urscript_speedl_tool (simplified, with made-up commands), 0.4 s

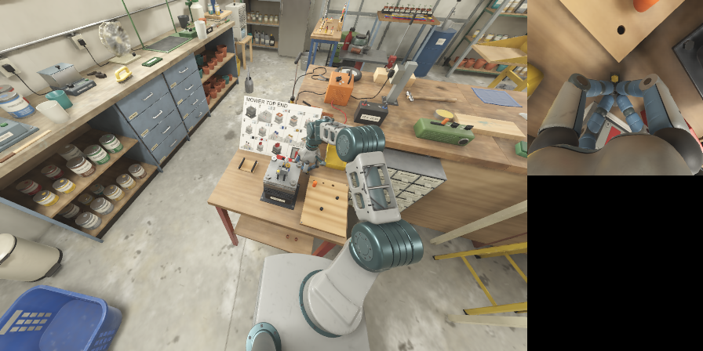R 228 744 616, 0 100 0, -96 0 30, 14, tips 0 -17 154, 16 0 155, 0 16 155, -16 0 155. Base. Camera 748, 0 80 60, 100 0 0

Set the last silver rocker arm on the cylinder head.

speedl(in_tool([0.003, 0.000, -0.104, 0.00, 0.01, 0.13]), a=5)
rq_move(255)
set_thumb([0.000, 0.000, 0.000])
set_index([0.000, 0.000, 0.000])
set_middle([0.000, 0.000, 0.000])
set_ring([0.000, 0.000, 0.000])
set_base([0.000, 0.000, 0.000])
